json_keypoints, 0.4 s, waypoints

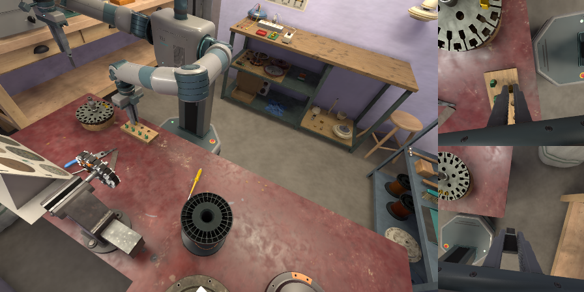R 416 -409 229, 0 -1 -100, 0 -100 1, 25. L 467 13 43, 0 0 -100, -100 2 0, 11. Base. Camera 961 637 747, -62 -22 -75, -46 88 13
{"right": {"points": [415.9, -408.6, 349.0, 415.5, -386.7, 228.9, 415.7, -431.8, 229.1]}, "left": {"points": [467.8, 12.6, 163.2, 452.0, 13.3, 43.2, 482.7, 12.6, 43.1]}, "base": [0.0, 0.0, 0.000]}

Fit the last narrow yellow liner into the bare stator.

{"right": {"points": [415.9, -408.6, 349.1, 415.6, -391.4, 229.0, 415.7, -427.2, 229.3]}, "left": {"points": [468.8, 7.4, 209.9, 454.1, 7.8, 89.9, 482.7, 7.6, 89.8]}, "base": [0.0, 0.1, 0.000]}
